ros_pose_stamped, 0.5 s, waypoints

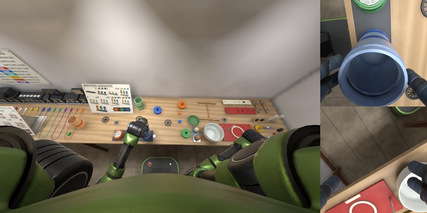R 190 -520 213, 0 0 -100, 48 88 0, 88, tips 0 -53 145, 12 52 147, -12 52 147. L 354 117 176, 0 0 -100, 98 -20 0, 74, tips 0 45 145, 12 -46 147, -12 -45 147. Base. Camera 98 -1 968, 51 0 -86, 0 -100 0
right_pose: {position: {x: 0.1901, y: -0.5201, z: 0.2132}, orientation: {x: 0.250, y: 0.968, z: 0.001, w: 0.000}}
right_gripper: {position: 0.0877}
right_thumb: {thumb_x: 0.0000, thumb_y: -0.0528, thumb_z: 0.1453}
right_index: {index_x: 0.0115, index_y: 0.0522, index_z: 0.1468}
right_middle: {middle_x: -0.0115, middle_y: 0.0517, middle_z: 0.1467}
left_pose: {position: {x: 0.3543, y: 0.1173, z: 0.1759}, orientation: {x: -0.775, y: -0.633, z: 0.000, w: 0.000}}
left_gripper: {position: 0.0735}
left_thumb: {thumb_x: 0.0000, thumb_y: 0.0455, thumb_z: 0.1450}
left_index: {index_x: 0.0115, index_y: -0.0457, index_z: 0.1468}
left_middle: {middle_x: -0.0115, middle_y: -0.0446, middle_z: 0.1468}
base: {forward: 0.0000, left: 0.0000, turn_left: 0.000}

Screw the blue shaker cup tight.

right_pose: {position: {x: 0.1903, y: -0.5208, z: 0.2127}, orientation: {x: 0.250, y: 0.968, z: 0.001, w: 0.000}}
right_gripper: {position: 0.0886}
right_thumb: {thumb_x: 0.0000, thumb_y: -0.0528, thumb_z: 0.1452}
right_index: {index_x: 0.0115, index_y: 0.0530, index_z: 0.1467}
right_middle: {middle_x: -0.0115, middle_y: 0.0521, middle_z: 0.1467}
left_pose: {position: {x: 0.3548, y: 0.1173, z: 0.1760}, orientation: {x: -0.485, y: -0.875, z: 0.003, w: 0.002}}
left_gripper: {position: 0.0868}
left_thumb: {thumb_x: 0.0000, thumb_y: 0.0523, thumb_z: 0.1451}
left_index: {index_x: 0.0115, index_y: -0.0513, index_z: 0.1468}
left_middle: {middle_x: -0.0115, middle_y: -0.0512, middle_z: 0.1468}
